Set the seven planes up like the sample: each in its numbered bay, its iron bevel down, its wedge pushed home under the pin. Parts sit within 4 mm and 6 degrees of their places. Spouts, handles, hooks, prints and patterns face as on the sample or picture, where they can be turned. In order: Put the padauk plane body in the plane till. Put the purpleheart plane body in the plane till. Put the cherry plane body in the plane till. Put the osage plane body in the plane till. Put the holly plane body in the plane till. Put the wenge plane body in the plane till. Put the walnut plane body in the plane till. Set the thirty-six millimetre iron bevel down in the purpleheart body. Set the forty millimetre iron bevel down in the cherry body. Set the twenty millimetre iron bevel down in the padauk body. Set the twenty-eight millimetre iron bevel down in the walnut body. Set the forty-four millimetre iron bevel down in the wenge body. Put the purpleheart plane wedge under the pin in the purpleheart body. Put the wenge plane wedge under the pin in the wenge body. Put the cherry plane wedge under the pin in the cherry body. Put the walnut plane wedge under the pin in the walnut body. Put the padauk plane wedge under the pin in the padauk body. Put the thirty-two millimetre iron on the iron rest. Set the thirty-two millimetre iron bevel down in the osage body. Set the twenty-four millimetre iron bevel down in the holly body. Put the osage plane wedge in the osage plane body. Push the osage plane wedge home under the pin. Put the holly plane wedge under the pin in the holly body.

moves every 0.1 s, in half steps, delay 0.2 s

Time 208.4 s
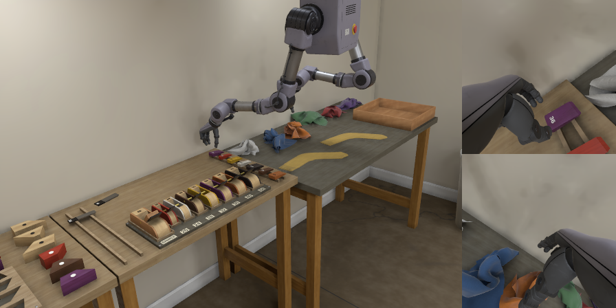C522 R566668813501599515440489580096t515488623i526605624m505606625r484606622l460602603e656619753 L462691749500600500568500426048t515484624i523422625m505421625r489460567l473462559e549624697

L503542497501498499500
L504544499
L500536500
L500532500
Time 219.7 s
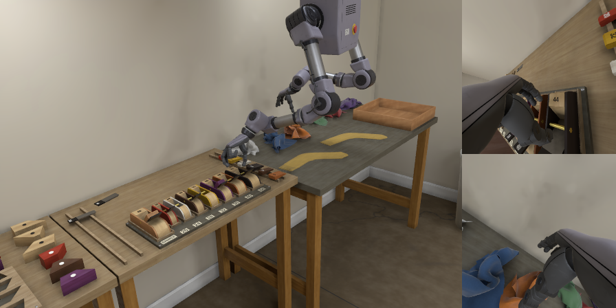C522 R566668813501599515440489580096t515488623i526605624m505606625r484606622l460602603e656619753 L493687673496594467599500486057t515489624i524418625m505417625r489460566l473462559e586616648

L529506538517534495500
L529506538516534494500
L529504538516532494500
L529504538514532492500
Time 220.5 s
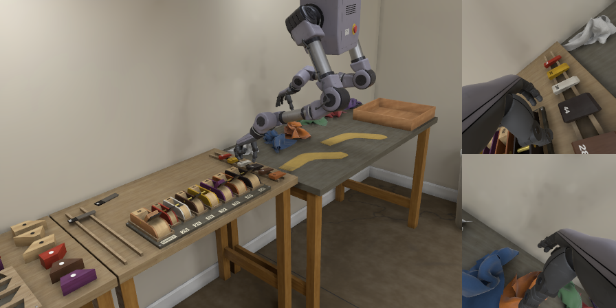C522 R566668813501599515440489580096t515488623i526605624m505606625r484606622l460602603e656619753 L506689691495600493580500439057t515489624i524418625m505417625r489460566l473462559e594612644

L513506520506516492500
L507502510
L503502503501504499500
hold
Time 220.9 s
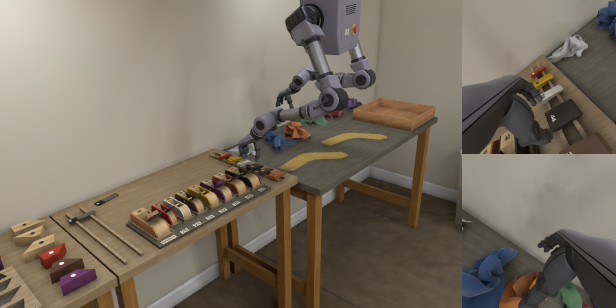C522 R566668813501599515440489580096t515488623i526605624m505606625r484606622l460602603e656619753 L510690697500600499569500427057t515489624i524418625m505417625r489460566l473462559e592612643

L499500499
L500502500
L500520500
L500540500501498499500
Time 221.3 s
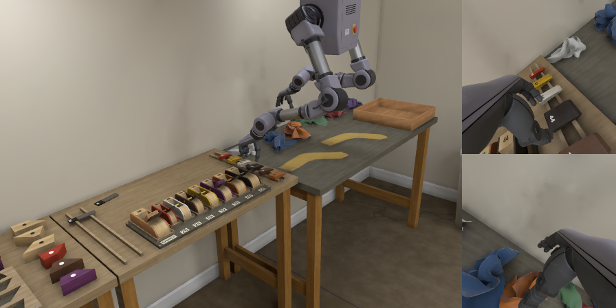C522 R566668813501599515440489580096t515488623i526605624m505606625r484606622l460602603e656619753 L510691697500600500568500426057t515489624i524418625m505417625r489460566l473462559e592612643

L500544500
L500538500
L500532500
L501526501
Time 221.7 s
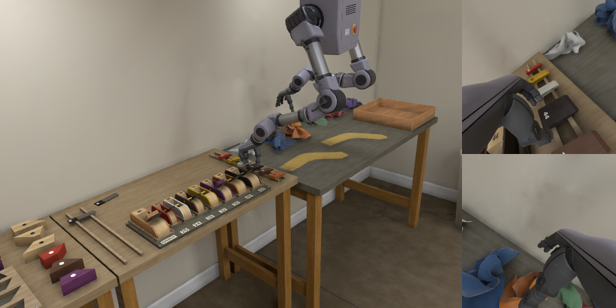C522 R566668813501599515440489580096t515488623i526605624m505606625r484606622l460602603e656619753 L510698697500600500568500427057t515489624i524418625m505417625r489460566l473462559e591614646

L501516501
hold
hold
Lt500498500i500502500m500501500
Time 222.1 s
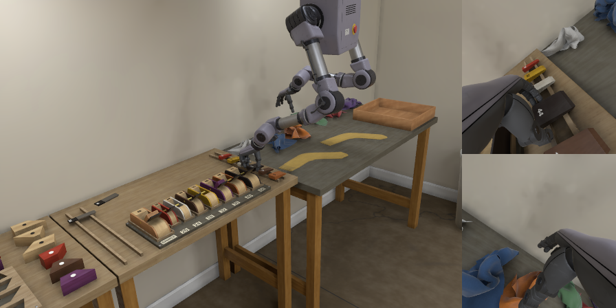C522 R566668813501599515440489580096t515488623i526605624m505606625r484606622l460602603e656619753 L511703697500600500568500427057t515489624i524418625m505417625r489460566l473462559e590615649

Lt500495500i500505500m500505500
hold
Lt500495500i500505500m500505500
Lt500496500i500505500m500505500
Lt500496500i500505500
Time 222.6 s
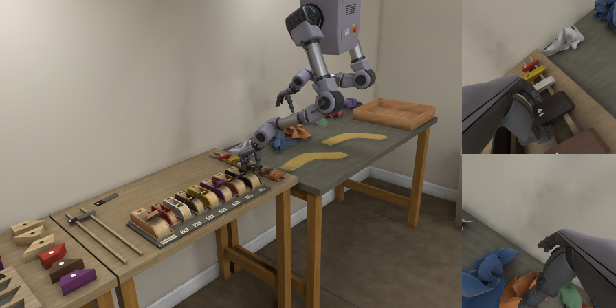C522 R566668813501599515440489580096t515488623i526605624m505606625r484606622l460602603e656619753 L511703697500600500568500427048t515485624i523422625m505422625r489460566l473462559e590615649

Lt500497500i500505500m500504500
Lt500501500i500500499m500505500
Lt500492499i500505499m500503499
Lt502470492i499515497m500512496r500500498l500500498
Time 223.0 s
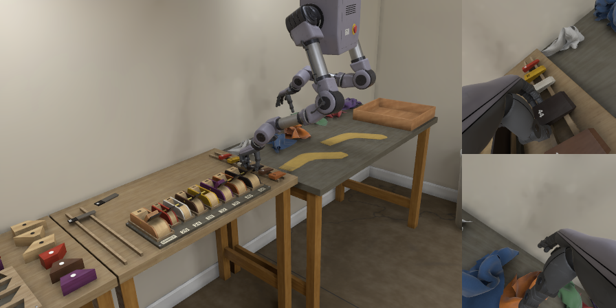C522 R566668813501599515440489580096t515488623i526605624m505606625r484606622l460602603e656619753 L510703697500600500568500427042t515484624i523426625m505427625r489460566l473462559e590615649

Lt505452480i498524493m500520491r500500497
Lt507448476i498527491m500524489l500500497
Lt507448476i498529490m500527489r500500497
Lr500500497l500500498
Lt508449475l500500498
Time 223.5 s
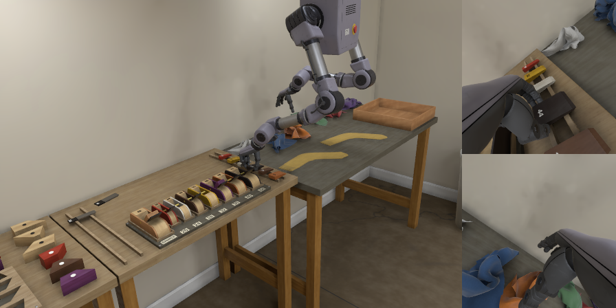C522 R566668813501599515440489580096t515488623i526605624m505606625r484606622l460602603e656619753 L511703697500600500568500427037t514480624i523428625m505427625r489460563l473462557e590615649

Lt509448474r500500497l500500498
hold
L500498500r500499497l500499498
L499484499
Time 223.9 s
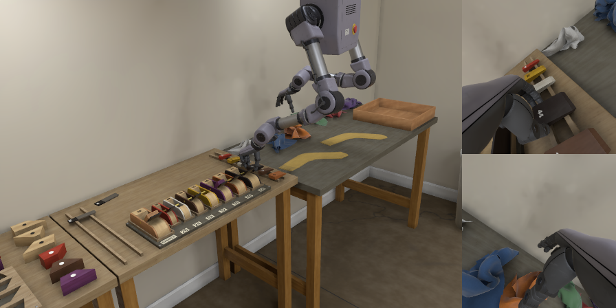C522 R566668813501599515440489580096t515488623i526605624m505606625r484606622l460602603e656619753 L510703697500600500568500427037t513480624i523428625m505428625r489460559l473462554e590615649

L499468499499496501500
L500466492495484507500r500499499l500499498
L502472485492474512500
L501474480491470514500
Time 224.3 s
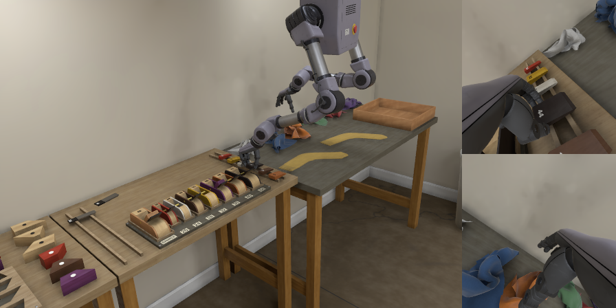C522 R566668813501599515440489580096t515488623i526605624m505606625r484606622l460602603e656619753 L510698697499600499570500429037t514480624i523428625m505428625r488459557l473461553e593614648

L500476479490468512500
L500478479488468514500
L498478477487468512500
L498480477487468512500
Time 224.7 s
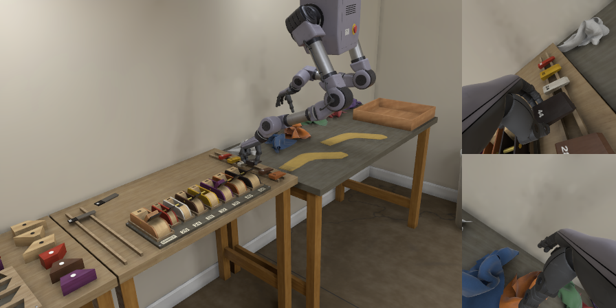C522 R566668813501599515440489580096t515488623i526605624m505606625r484606622l460602603e656619753 L510693693492599492583503444037t514480624i523428625m505428625r488458556l472460551e599613650

L497480476485470511500
L498480474484468509500
L495480474484468509500
L495482474484468509500t510448474r500499499l500499500
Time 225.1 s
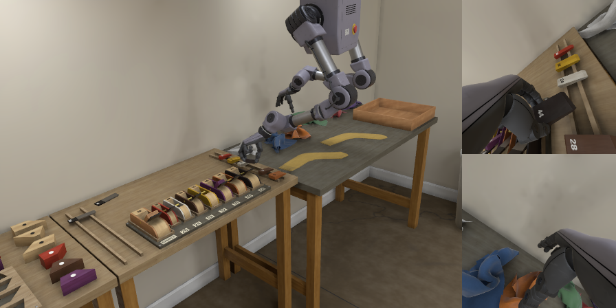C522 R566668813501599515440489580096t515488623i526605624m505606625r484606622l460602603e656619753 L509688686486597478595506468037t514480624i523428625m505428625r488458556l472460551e605612655

L497482473483468508500
L495484474484470506500
L494484473483468505500
L494484473481468503500
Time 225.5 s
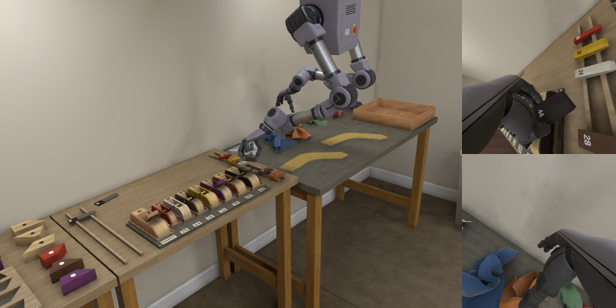C522 R566668813501599515440489580096t515488623i526605624m505606625r484606622l460602603e656619753 L509684680488592463599510491037t516480624i523428625m505428625r488457556l472460551e605614659

L494484473481468503500
L494486470482468501500
L494488470482468501500
L493490471482468501500
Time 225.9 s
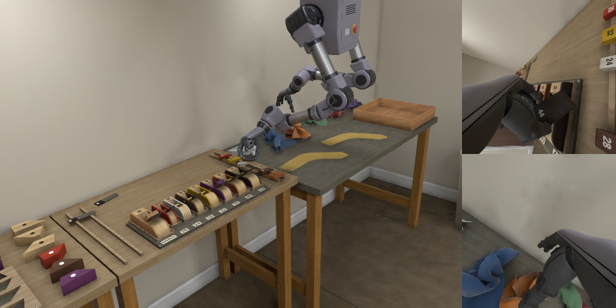C522 R566668813501599515440489580096t515488623i526605624m505606625r484606622l460602603e656619753 L508680673496586450598513514037t517480624i523428625m505429625r488457555l472460551e601617664

L494490470482468498500
L493494469482468495500
L493498469482468495500
L491504470483470496500t505448474m500525489
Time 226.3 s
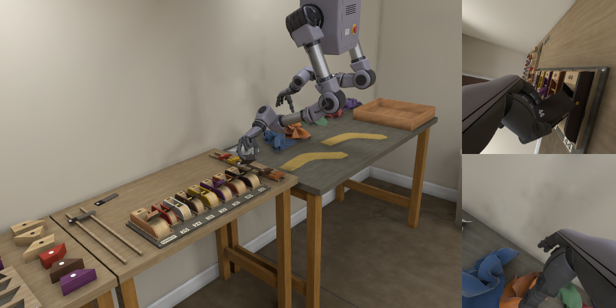C522 R566668813501599515440489580096t515488623i526605624m505606625r484606622l460602603e656619753 L507678667508580440593516533037t517480624i523428625m505429625r488457555l472460551e595620666

L491510473485472495500
L495512483489480494500
L498508491493488495500
L500506497497494500500
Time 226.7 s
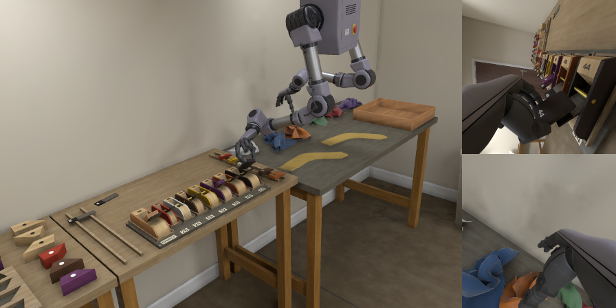C522 R566668813501599515440489580096t515488623i526605624m505606625r484606622l460602603e656619753 L506679660526571434583518553037t515480624i523428625m505428625r488457555l472460551e582624669

hold
L500500500500500500500
hold
hold
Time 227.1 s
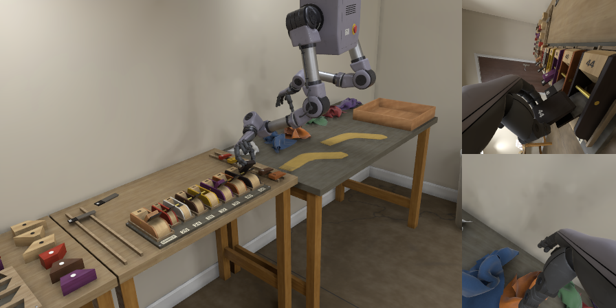C522 R566668813501599515440489580096t515488623i526605624m505606625r484606622l460602603e656619753 L506680659529569434581519556037t515480624i523428625m505428625r488457555l472460551e581624669

L499504501502502496500
L500508503502504493500
L498512504
L498514504
L501508507
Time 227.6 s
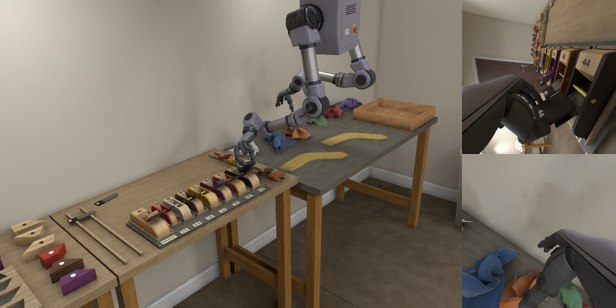C522 R566668813501599515440489580096t515488623i526605624m505606625r484606622l460602603e656619753 L506681659530569434582516554037t515480624i523428625m505428625r488457555l472460551e580625670

L504504507501498499500
L498508504509490492500
L489516500515480484500
L481524503515478484500
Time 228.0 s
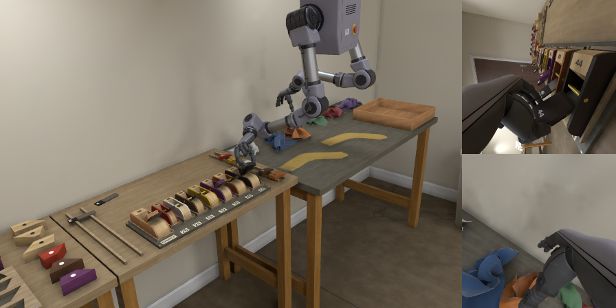C522 R566668813501599515440489580096t515488623i526605624m505606625r484606622l460602603e656619753 L506683660534569437581512557037t515480624i523428625m505428625r488457555l472460551e579625671

L480526508512482486500
L486520508507488493500
L490514507503496497500
L493514507
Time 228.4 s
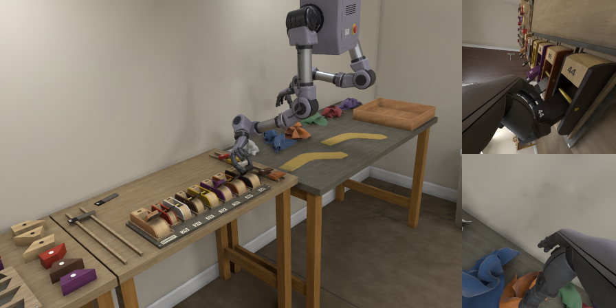C522 R566668813501599515440489580096t515488623i526605624m505606625r484606622l460602603e656619753 L503688662549570448573500568037t515480624i523428625m505428625r488457555l472460551e569626673

L490514509
L488516511
L491516511
hold
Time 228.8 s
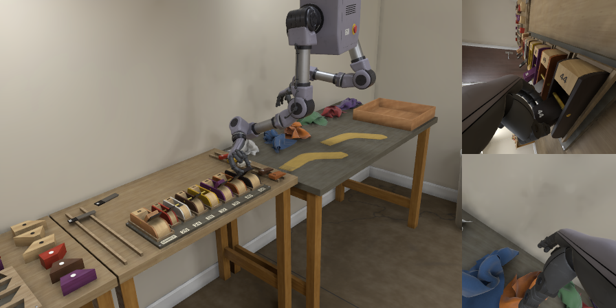C522 R566668813501599515440489580096t515488623i526605624m505606625r484606622l460602603e656619753 L501691663550570448573499569037t513480624i523429625m505428625r488457555l472460551e566626675

L495510507
hold
hold
L498506504
L501502501
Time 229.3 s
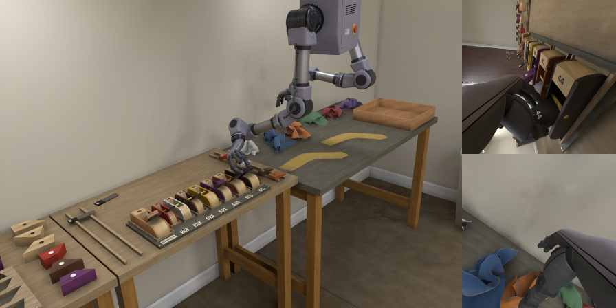C522 R566668813501599515440489580096t515488623i526605624m505606625r484606622l460602603e656619753 L501691664550570448572500569037t510481624i523429625m505429625r488457555l472460551e564626677

L503498497
L504496496
L504496496t509448474
L502496496
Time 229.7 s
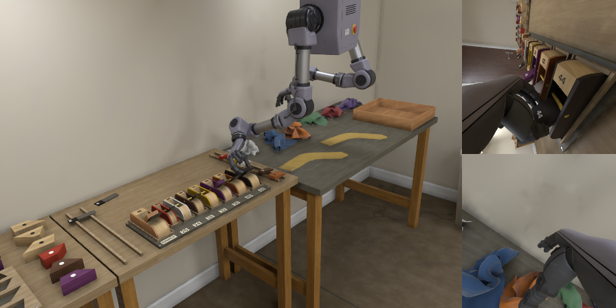C522 R566668813501599515440489580096t515488623i526605624m505606625r484606622l460602603e656619753 L501691664549570449573499568037t512481624i523429625m505428625r488457555l472460551e566627675

hold
hold
hold
L500500500t505459485i498522493m500520492
L499500501t501485497i499508498m500507498
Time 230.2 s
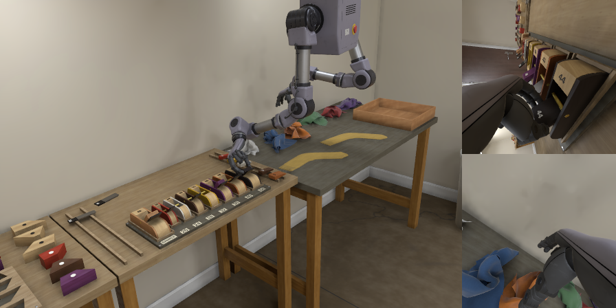C522 R566668813501599515440489580096t515488623i526605624m505606625r484606622l460602603e656619753 L502691663549570449573499568037t512481624i523429625m505428625r488457555l472460551e566626675

L499500501t500501500i500499500m500500501
L499498501m500499500
L491484508i500499500
L484470518501504501500t500499499i500499500m500499499
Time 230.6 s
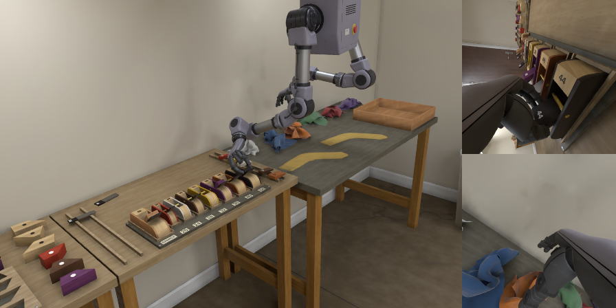C522 R566668813501599515440489580096t515488623i526605624m505606625r484606622l460602603e656619753 L501691663549570449573499568041t512483624i523427625m505427626r488457555l472460551e566626675

L486468521505514506500t500501500i500497500m500497500
L499474517510524507500t501505500i501494500m500494500r500501503l500501502
L516480512512530508500t502506500i501492500m500491500r500501505l501502505
L524480511514532509500t502501500i500496500m500496500r500501506l501502506
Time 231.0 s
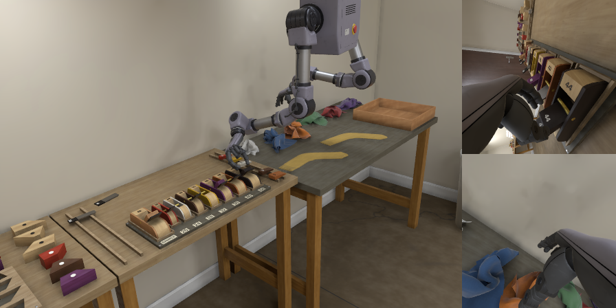C522 R566668813501599515440489580096t515488623i526605624m505606625r484606622l460602603e656619753 L499685667543573447578499563044t512484624i523425625m505425625r488457555l472460551e567626675

L529486508514534509500t502501500i500496500m500497500r500501506l500502505
L534492507515534508500i500499500r500501505l500501503
L535494506515532508500t501500501i500500501m500501500r500501504l500500502
L534496504517532506500i500502500r500501502
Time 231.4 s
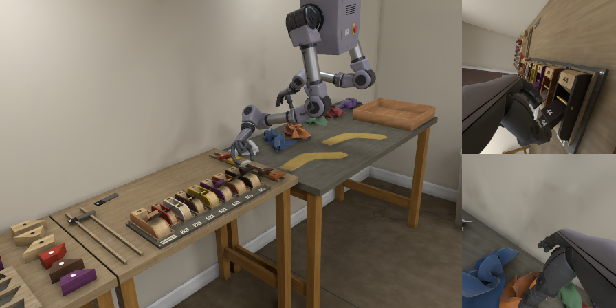C522 R566668813501599515440489580096t515488623i526605624m505606625r484606622l460602603e656619753 L504681669523582447592499538054t515487624i524418625m505418625r489459564l473463558e587623668

L535498503517534504500m500501500l500500501
L534500501517534504500
L534502501517532504500
L533502500517532501500
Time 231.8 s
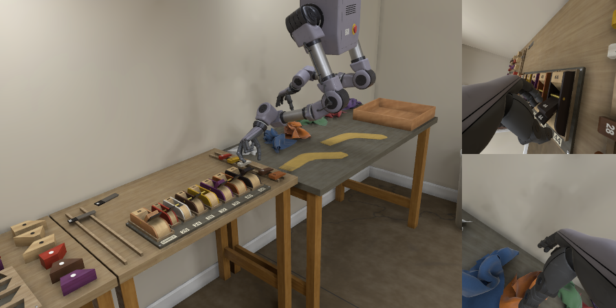C522 R566668813501599515440489580096t515488623i526605624m505606625r484606622l460602603e656619753 L511681670509588453599499516052t515487625i523420625m505420625r489460566l473462559e599618662

L534504499518534499500
L534504499518534499500
L533506497517532498500
L531508499517532498500
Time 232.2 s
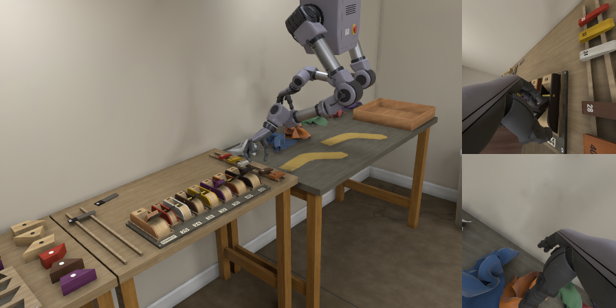C522 R566668813501599515440489580096t515488623i526605624m505606625r484606622l460602603e656619753 L517682671497593464600499491052t515487625i523420625m505420625r489460566l473462559e609608651

L531508499517534495500
L531508499517534495500
L528510498517534495500
L528512498516534491500
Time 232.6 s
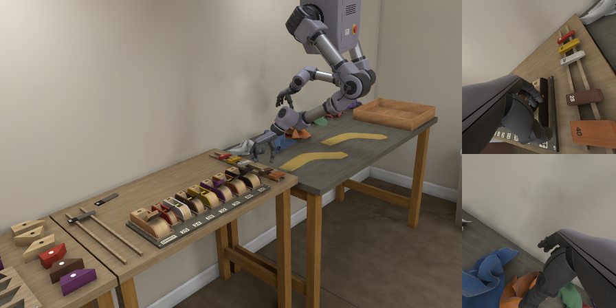C522 R566668813501599515440489580096t515488623i526605624m505606625r484606622l460602603e656619753 L525684671492597479593500463052t515487625i523420625m505420625r489460566l473462559e612596636

L526514498516534491500
L526516498514532492500
L524520497513530491500
L518520499512528489500
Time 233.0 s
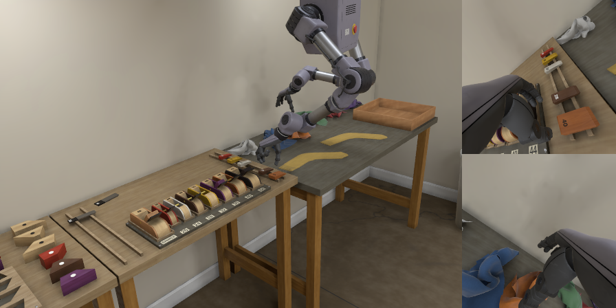C522 R566668813501599515440489580096t515488623i526605624m505606625r484606622l460602603e656619753 L531687671494600492580500440052t515487625i523420625m505420625r489460566l473462559e608590628

L510514499509522492500
L506510500505514493500
L503506500502506496500
hold
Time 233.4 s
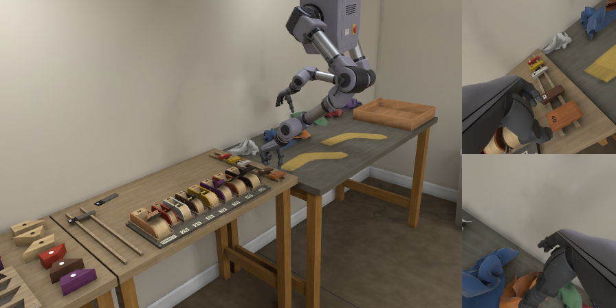C522 R566668813501599515440489580096t515488623i526605624m505606625r484606622l460602603e656619753 L534690672499600499569500428052t515487625i523420625m505420625r489460566l473462559e603589623

hold
L501522501
L503542503501502499500
L501542504
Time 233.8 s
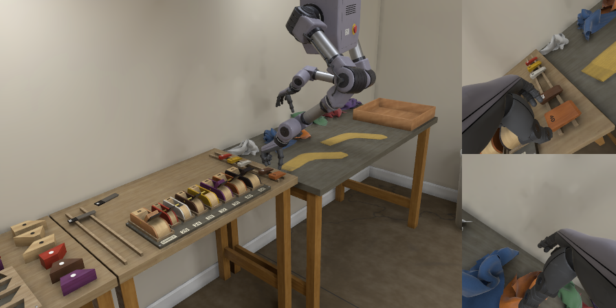C522 R566668813501599515440489580096t515488623i526605624m505606625r484606622l460602603e656619753 L534691671500600499569500427052t515487625i523420625m505420625r489460566l473462559e602589623

L499538499
L500534500
L500528500
L500516500
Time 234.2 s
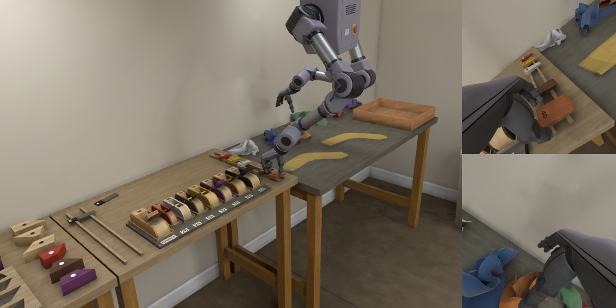C522 R566668813501599515440489580096t515488623i526605624m505606625r484606622l460602603e656619753 L534701672500600500568500427052t515487625i523420625m505420625r489460566l473462559e601596628

hold
hold
Lt500499500i500502500m500502500
Lt500496500i500505500m500505500
Lm500505500
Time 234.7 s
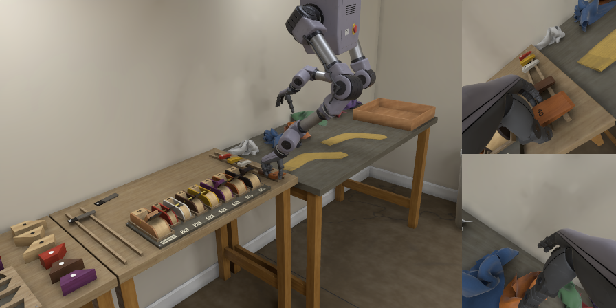C522 R566668813501599515440489580096t515488623i526605624m505606625r484606622l460602603e656619753 L534703672501600500568500427052t515487625i523420625m505420625r489460566l473462559e601597629

Lt500495500i500505500m500505500
Lt500495500i500505500m500505500
Lt500495500i500505500m500505500
Lt500495500i500505500m500505500
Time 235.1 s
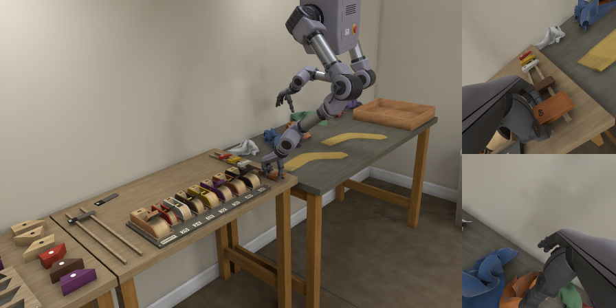C522 R566668813501599515440489580096t515488623i526605624m505606625r484606622l460602603e656619753 L534703672501600500568500427042t515482625i523426625m505426625r489460566l473462559e601597629

Lt500498500i500501500m500501500
Lt502478495i499510498m500509497r500500499l500500499
Lt504458484i498520494m500518492r500500497l500500497
Lt507447473i498527490m500525488
Li498528490m500526488r500500497
Lt508448473i498530489m500528487r500500497l500500498
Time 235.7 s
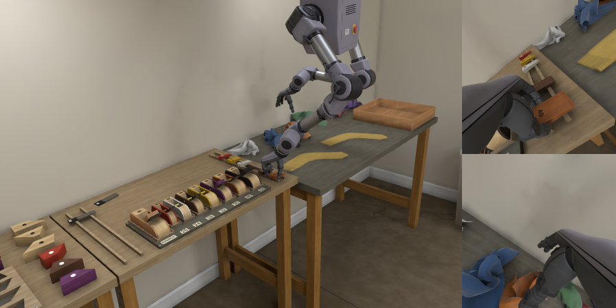C522 R566668813501599515440489580096t515488623i526605624m505606625r484606622l460602603e656619753 L534703672501600500568500427034t515478625i523429626m505429625r489460565l473462558e601597629

Ll500500498
Lr500500497l500500498
L500498500t508448472l500499498
L500482500r500499497l500499498
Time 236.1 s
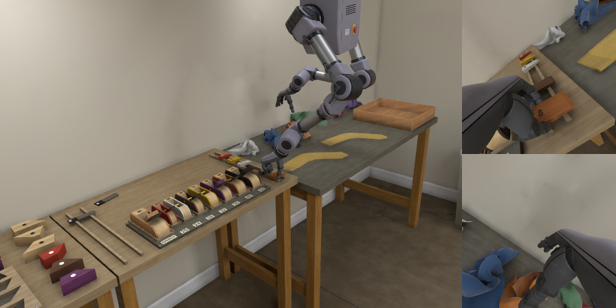C522 R566668813501599515440489580096t515488623i526605624m505606625r484606622l460602603e656619753 L534703672501600500568500427033t514477625i523429625m505429625r489460560l473462555e601597629

L499464499496504498500
L495452494486510497500r500499498l500499498
L489448491475514496500
L482446486468512497500
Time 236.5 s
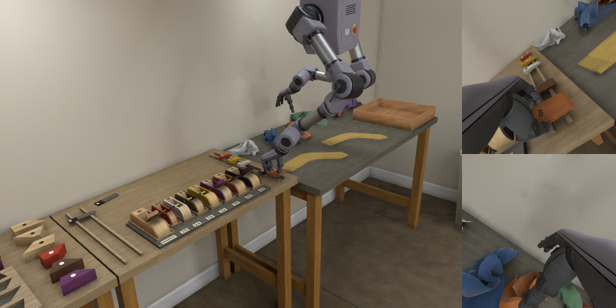C522 R566668813501599515440489580096t515488623i526605624m505606625r484606622l460602603e656619753 L534699672501600499567498426033t514477625i523429625m505429625r488459557l473462553e601594627

L474446483467506500500r500498499l500499499
L465446480466498504500
L461448476466492507500
L460452474468486510500
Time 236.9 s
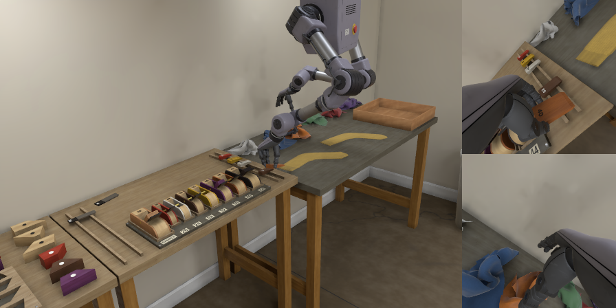C522 R566668813501599515440489580096t515488623i526605624m505606625r484606622l460602603e656619753 L531687668502597477561481423033t514477625i523429625m505429625r488458556l472460551e599590623

L459456476472482514500
L460460477474478516500
L464464476477476516500
L464466476479474516500
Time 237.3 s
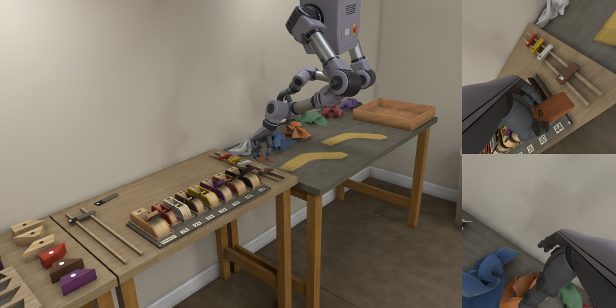C522 R566668813501599515440489580096t515488623i526605624m505606625r484606622l460602603e656619753 L520675661498588453572469438033t514477625i523429625m505429625r488457556l472460551e596593623

L467470476482472516500
L470474479484472518500
L473480479485472516500
L473482479485470516500
